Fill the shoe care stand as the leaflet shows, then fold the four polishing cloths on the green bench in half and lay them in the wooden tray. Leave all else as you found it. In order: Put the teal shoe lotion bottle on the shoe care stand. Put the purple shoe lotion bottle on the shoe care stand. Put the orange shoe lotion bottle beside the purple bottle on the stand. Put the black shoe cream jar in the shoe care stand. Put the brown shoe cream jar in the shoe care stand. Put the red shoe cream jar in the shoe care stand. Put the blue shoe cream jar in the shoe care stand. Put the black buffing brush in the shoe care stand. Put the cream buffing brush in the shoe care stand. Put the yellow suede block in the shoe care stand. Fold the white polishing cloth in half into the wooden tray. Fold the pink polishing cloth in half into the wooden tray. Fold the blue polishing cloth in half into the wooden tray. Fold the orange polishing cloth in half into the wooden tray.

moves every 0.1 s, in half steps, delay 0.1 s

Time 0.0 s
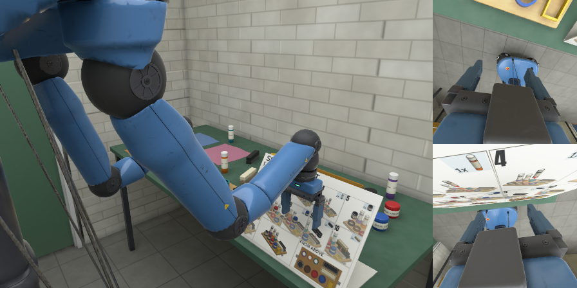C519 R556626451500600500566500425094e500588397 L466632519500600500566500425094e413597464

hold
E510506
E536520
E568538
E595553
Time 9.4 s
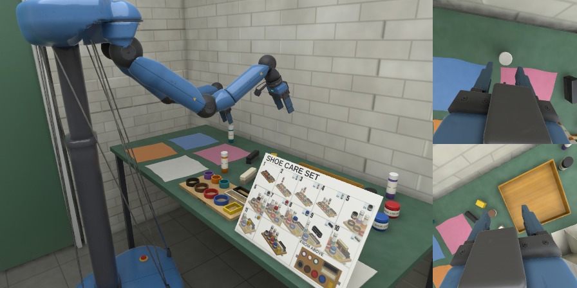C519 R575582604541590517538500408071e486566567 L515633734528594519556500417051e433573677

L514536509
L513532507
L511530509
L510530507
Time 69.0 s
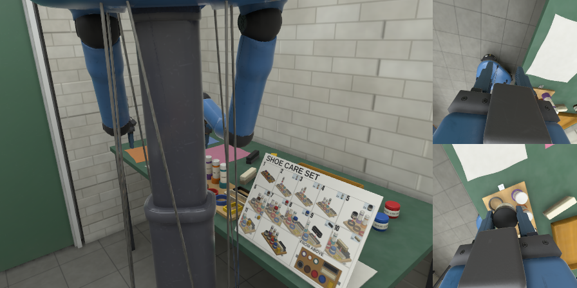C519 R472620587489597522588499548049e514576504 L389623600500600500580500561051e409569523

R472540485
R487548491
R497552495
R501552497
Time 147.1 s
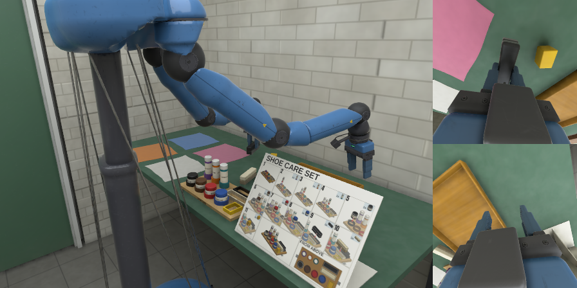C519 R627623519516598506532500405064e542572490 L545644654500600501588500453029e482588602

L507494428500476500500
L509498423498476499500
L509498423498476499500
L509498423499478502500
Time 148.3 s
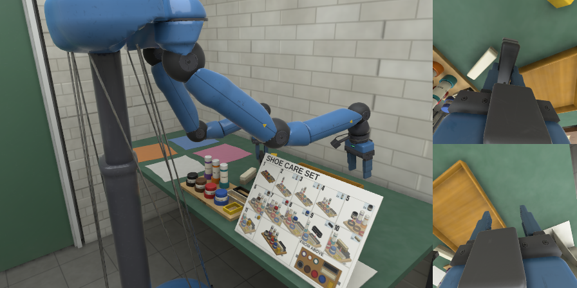C519 R627623518516598506532500405064e542572490 L549642604500600501600500506029e473598580

L491498423500474500500
L487498423500476500500
L481500425498476499500
L477500426498476499500
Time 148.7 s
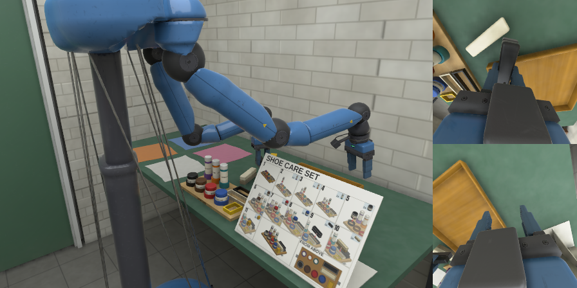C519 R627623518516598506532500405064e542572490 L547642587500600501597500525029e468600574

L472500428499476502500
L468500430499476502500
L466500430500474500500
L465500431500474500500
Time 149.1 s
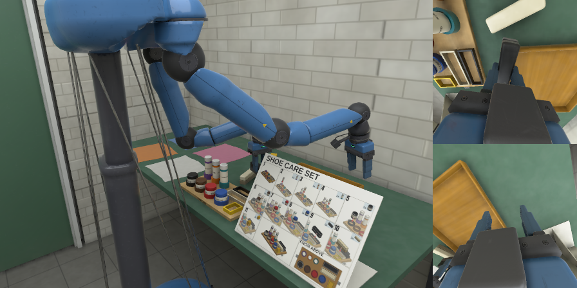C519 R627623518516598506532500405064e542572490 L540642571500600501590500543029e462602570

L464500435498474499500
L466502440497476501500
L469506453499486502500
L472510465500494500500
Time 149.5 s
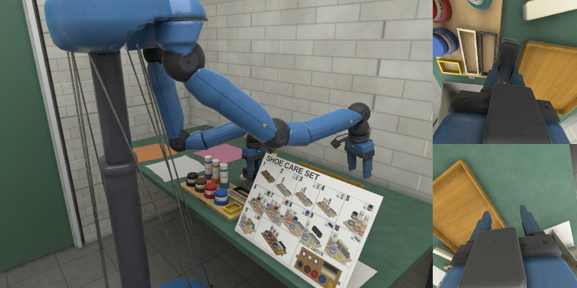C519 R627623518516598506532500405064e542572490 L533643557499600500581500559029e455603568

L475514473
L475520478
L483522485
L490522493
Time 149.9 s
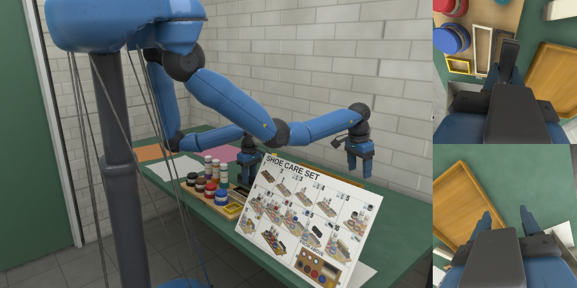C519 R627623518516598506532500405064e542572490 L528646552500600500580500560029e451603568

L496522498
L498518499
L500510500
hold
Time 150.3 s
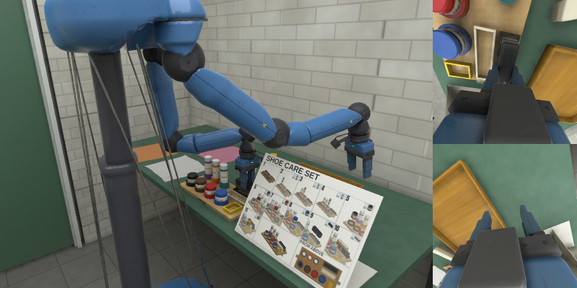C519 R627623518516598506532500405064e542572490 L526651551500600500580500560029e449603569

hold
hold
L497500501
L496504500
L497506501
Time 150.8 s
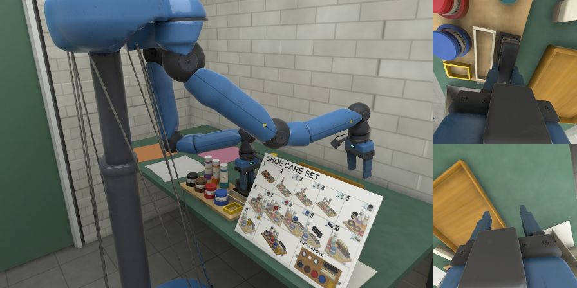C519 R627623518516598506532500405064e542572490 L526652551500600500580500560029e449603569

L500508500
L500508500
L498506499
L498504499
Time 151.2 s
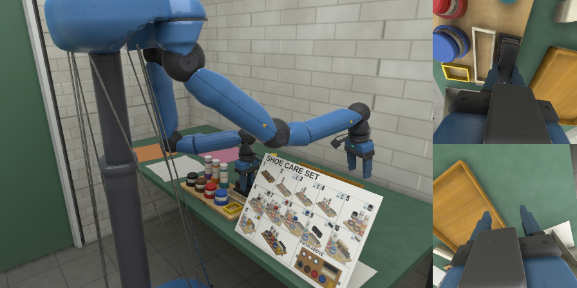C519 R627623518516598506532500405064e542572490 L526654551500600500580500560029e449603569

hold
hold
hold
L500504500
L500510500
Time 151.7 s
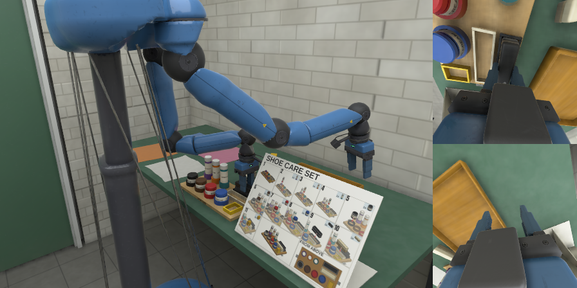C519 R627623518516598506532500405064e542572490 L526654551500600500580500560029e449604569

L500512500
L500510500
hold
hold
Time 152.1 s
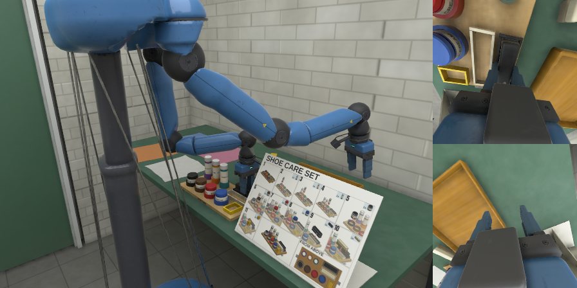C519 R627623518516598506532500405064e542572490 L526656551500600500580500560029e449603569

L500502500500500500518
hold
hold
hold
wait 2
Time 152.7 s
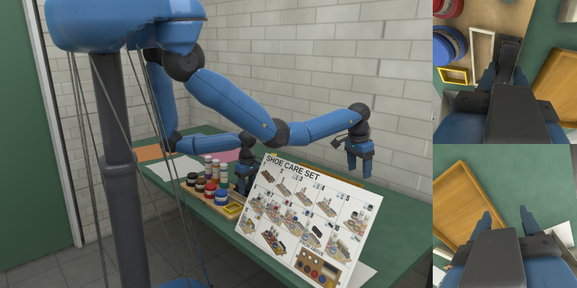C519 R627623518516598506532500405064e542572490 L526656551500600500580500560047e449604569

hold
hold
L497488501
L497476501
L500464500
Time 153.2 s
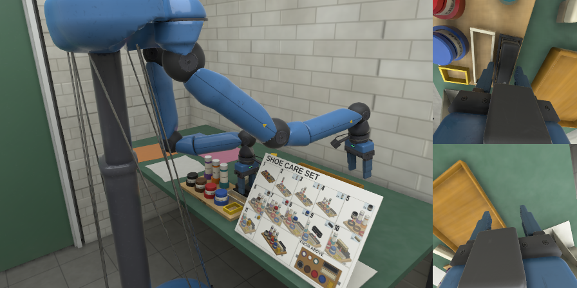C519 R627623518516598506532500405064e542572490 L526654551500600500580500560047e448604569

L502456501
L504456506500502500500
L505460513500506500500
L508472521500516500500
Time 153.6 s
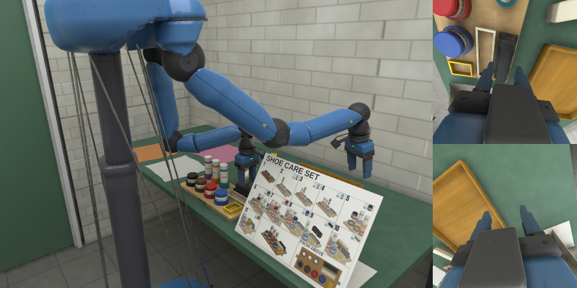C519 R627623518516598506532500405064e542572490 L526645553500600500581500558047e450603569

L512484527499526502500
L515492533500530500500
L516496538500532500500
L517498539502532501500
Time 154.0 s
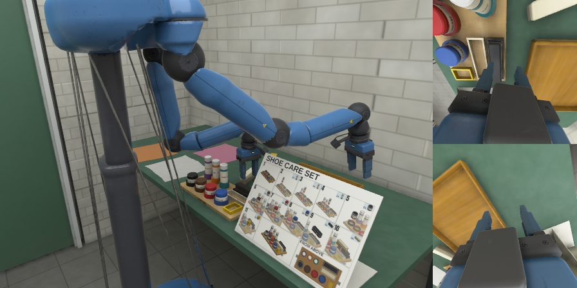C519 R627623518516598506532500405064e542572490 L530642560500600500592500539047e453603569

L517500539502532501500
L516500538500532500500
L513500539500532500500
L511500538501532498500
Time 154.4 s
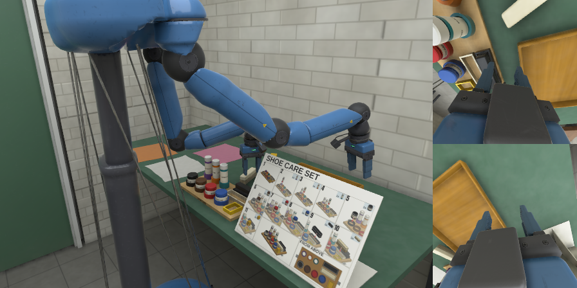C519 R627623518516598506532500405064e542572490 L533643568499600500599501515047e456603570

L508500539501532498500
L506502540500532500500
L505502542500532500500
L503504546500532500500
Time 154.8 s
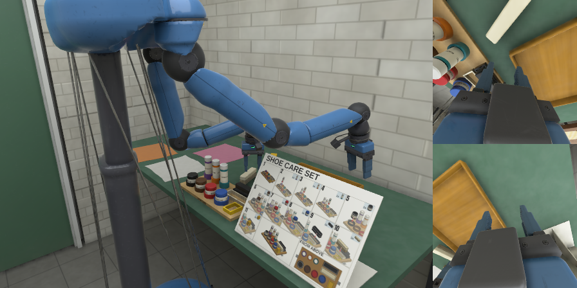C519 R627623518516598506532500405064e542572490 L535643576500600500600500494047e457602571

L501506547502530501500
L496506547502530501500
L494506548501532498500
L492506547501532498500
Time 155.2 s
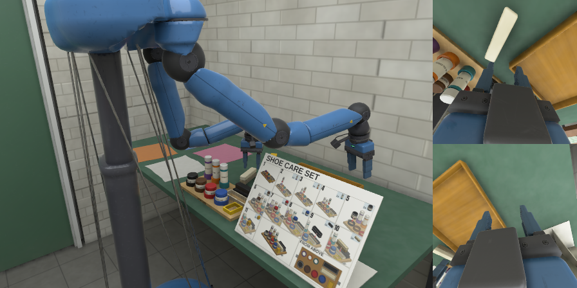C519 R627623518516598506532500405064e542572490 L535644588500600500594500467047e458602573

L490508546500530500500
L491508540500528500500
L492506532502522501500
L495502520502514501500
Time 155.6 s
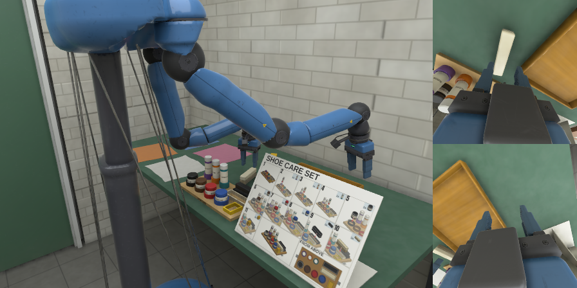C519 R627623518516598506532500405064e542572490 L533646597500600500586500448047e457602575

L499500511500508500500
L499500506500504500500
hold
hold
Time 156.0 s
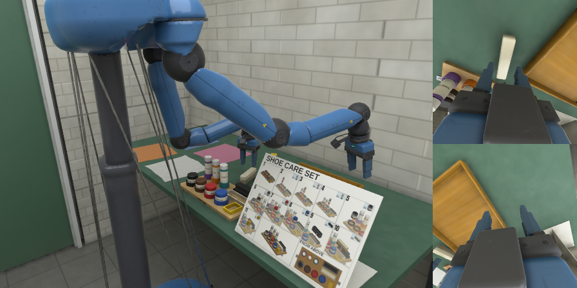C519 R627623518516598506532500405064e542572490 L532646598500600500583500445047e457602575

hold
L499508497
L498516499
L498522499
L500528500500500500497
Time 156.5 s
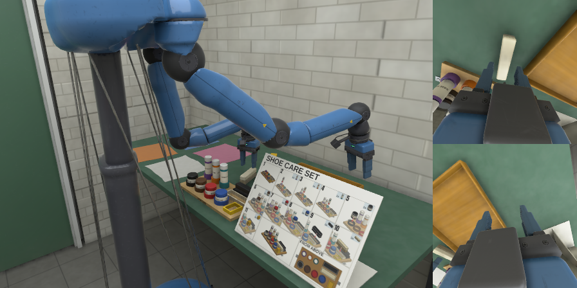C519 R627623518516598506532500405064e542572490 L532648598500600500583500445047e457602575

L500530500
L498530499
L498528499
L498528499
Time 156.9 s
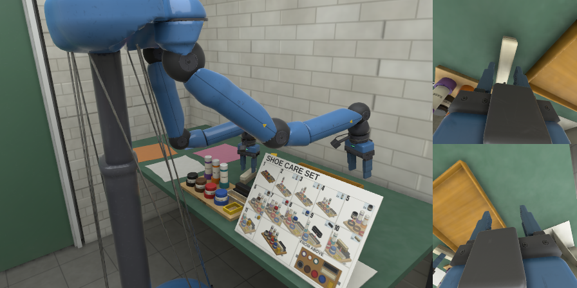C519 R627623518516598506532500405064e542572490 L532655598500600500583500445044e456602575

L500522500
L500514500
L500508500
L498502499500502500500
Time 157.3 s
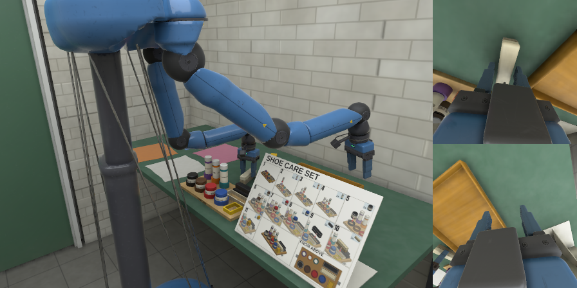C519 R627623518516598506532500405064e542572490 L532660598500600500583500445044e456603575

hold
L500498500
L500500500500500500460
L500500500500500500460
L500498500500500500460
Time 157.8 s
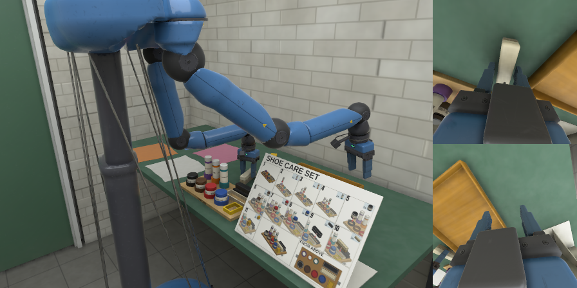C519 R627623518516598506532500405064e542572490 L532660598500600500583500444044e456603575

hold
L500500500500500500461
hold
hold
hold
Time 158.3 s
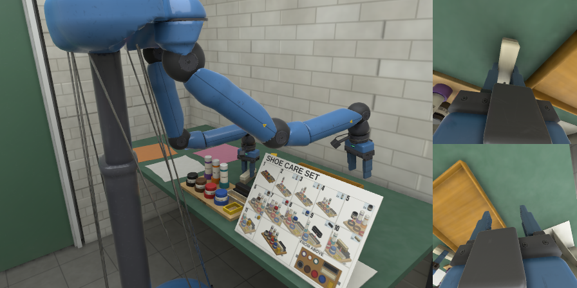C519 R627623518516598506532500405064e542572490 L532660598500600500583500444029e456603575

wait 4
L500490500
L500476500
L500464500
L500458500
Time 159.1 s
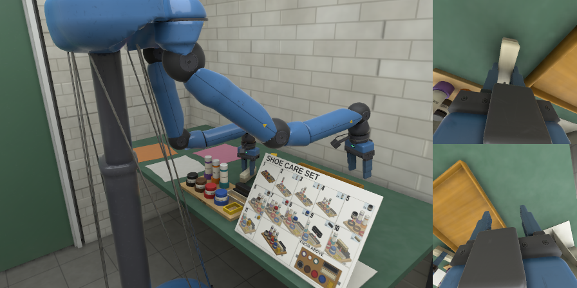C519 R627623518516598506532500405064e542572490 L532655598500600500583500444029e456603575

L500454500
L499456497500498500500
L501462489500496500500
L504468482500492500500
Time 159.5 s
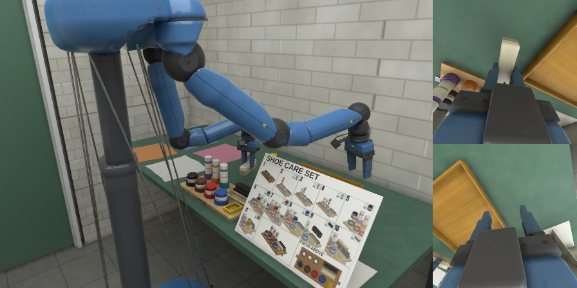C519 R627623518516598506532500405064e542572490 L532646597500600500584500445029e457602575

L504476478500482500500
L504484473500472500500
L504490467500468500500
L504496462500466500500
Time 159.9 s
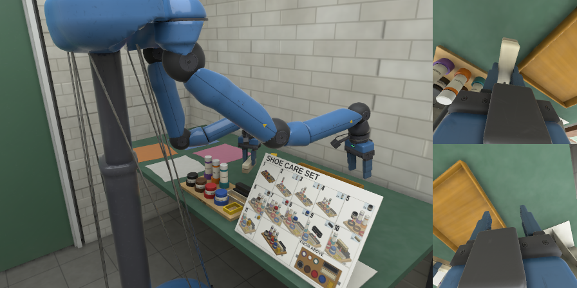C519 R627623518516598506532500405064e542572490 L533642591500600500592500462029e457602574

L505498460500466500500
L505498460498466499500
L505498460498466499500
L505498460500466500500
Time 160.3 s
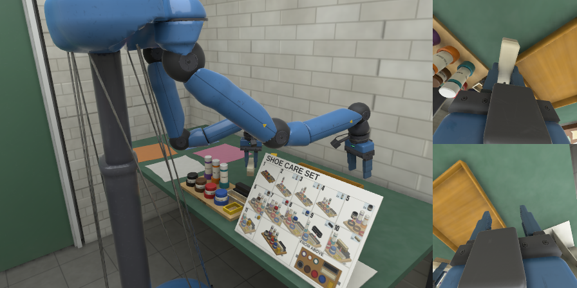C519 R627623518516598506532500405064e542572490 L534642583500600500599500484029e457602573

L505498460500468500500
L502498461500468500500
L499498464500466500500
L497498463498466499500
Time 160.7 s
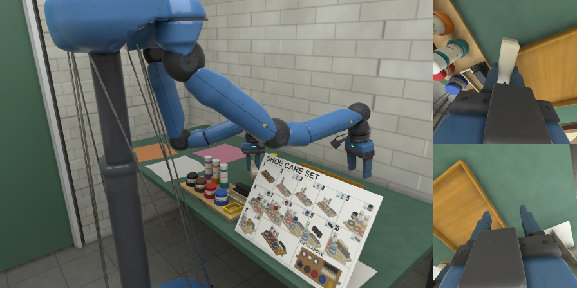C519 R627623518516598506532500405064e542572490 L535642574500600501599500513029e458602571

L496498461498468499500
L491498456500468500500
L482500448500468500500
L474500442500468500500
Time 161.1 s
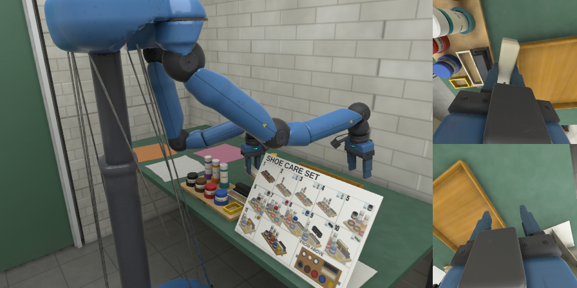C519 R627623518516598506532500405064e542572490 L533642564500600500593500537029e455603569

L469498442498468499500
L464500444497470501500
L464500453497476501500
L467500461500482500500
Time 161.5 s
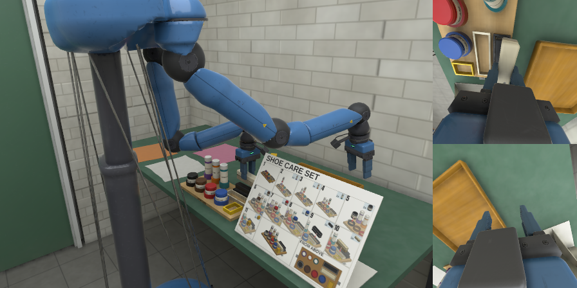C519 R627623518516598506532500405064e542572490 L525642552500600500582500557029e450603569

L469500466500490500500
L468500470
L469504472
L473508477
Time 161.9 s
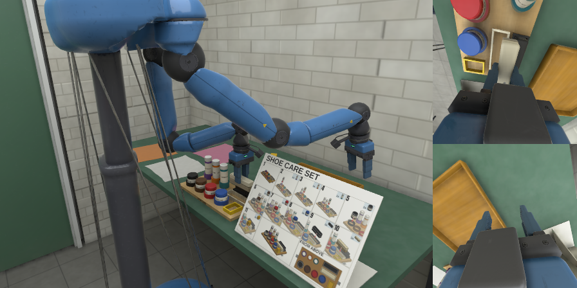C519 R627623518516598506532500405064e542572490 L519642546500600500580500560029e446604569

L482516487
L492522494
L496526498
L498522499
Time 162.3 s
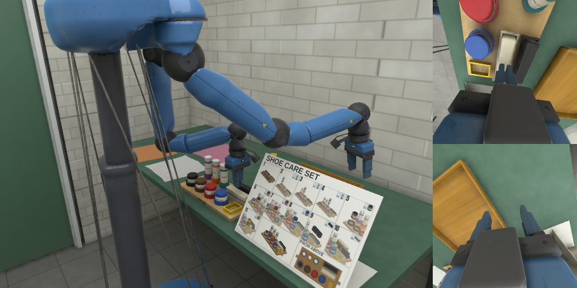C519 R627623518516598506532500405064e542572490 L516647543500600500580500560000e442604570

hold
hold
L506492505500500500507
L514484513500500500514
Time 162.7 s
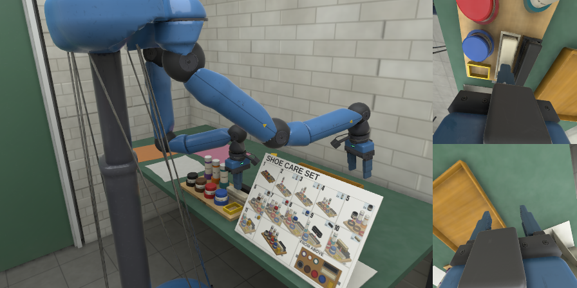C519 R627623518516598506532500405064e542572490 L516648544500600500580500560000e443604570

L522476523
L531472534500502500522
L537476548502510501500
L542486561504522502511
